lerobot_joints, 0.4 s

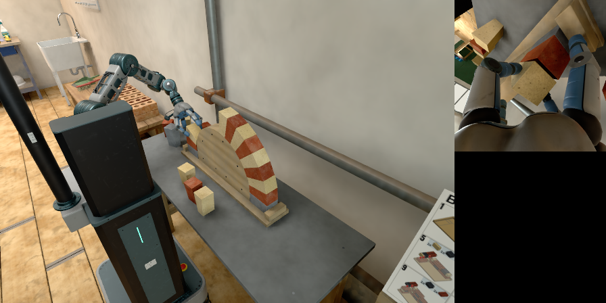R joints 17 51 48 91 62 41 -21, 117 -452 148, -72 0 -69, 0 -100 0, 51, tips 0 -34 156, 98 0 156, 0 36 157, -97 0 156. Torso joints 594. Base. Camera -980 95 821, 69 -47 -56, -60 -80 -7
{"j1.pos": 17.1, "j2.pos": 51.5, "j3.pos": 48.2, "j4.pos": 91.3, "j5.pos": 62.2, "j6.pos": 40.5, "j7.pos": -21.3, "grip.pos": 32, "thumb_x.pos": 0.0, "thumb_y.pos": -33.9, "thumb_z.pos": 156.3, "index_x.pos": 98.3, "index_y.pos": 0.0, "index_z.pos": 155.7, "middle_x.pos": 0.0, "middle_y.pos": 35.9, "middle_z.pos": 157.0, "ring_x.pos": -97.5, "ring_y.pos": 0.0, "ring_z.pos": 155.7, "t1.pos": 594.2, "forward.pos": 0.0, "left.pos": 0.0, "turn_left.pos": 0.0}

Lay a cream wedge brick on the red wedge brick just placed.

{"j1.pos": 17.1, "j2.pos": 51.4, "j3.pos": 49.1, "j4.pos": 91.2, "j5.pos": 61.7, "j6.pos": 40.2, "j7.pos": -20.5, "grip.pos": 23, "thumb_x.pos": 0.0, "thumb_y.pos": -25.8, "thumb_z.pos": 153.3, "index_x.pos": 98.0, "index_y.pos": 0.0, "index_z.pos": 155.8, "middle_x.pos": 0.0, "middle_y.pos": 23.9, "middle_z.pos": 151.5, "ring_x.pos": -97.8, "ring_y.pos": 0.0, "ring_z.pos": 155.3, "t1.pos": 594.1, "forward.pos": 0.0, "left.pos": 0.0, "turn_left.pos": 0.0}
